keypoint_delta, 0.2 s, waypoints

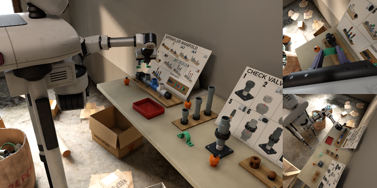R 18 500 1330, -13 76 64, 98 0 20, 41. Base. Camera 664, 1 47 88, 100 -1 0

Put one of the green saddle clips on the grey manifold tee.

R534525500489500488465500500 B500500500
